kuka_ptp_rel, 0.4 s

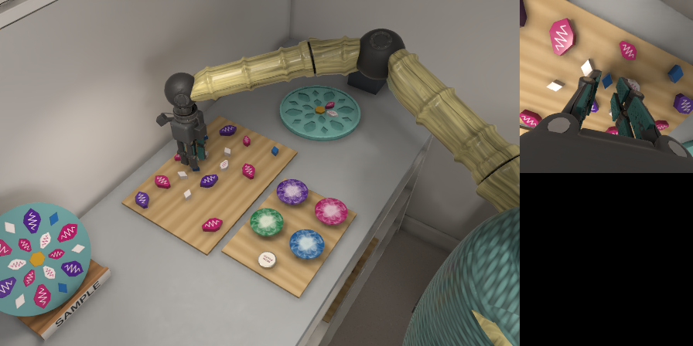R joints 104 19 66 70 110 77 33, 907 -40 864, -2 0 -100, 23 -97 0, 28. Torso joints 541. Base. Camera 142 542 1823, 45 -51 -74, -75 -66 0

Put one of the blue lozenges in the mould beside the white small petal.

PTP_REL {A1 -0.27, A2 -0.05, A3 -0.13, A4 0.11, A5 -0.16, A6 -0.34, A7 0.15}
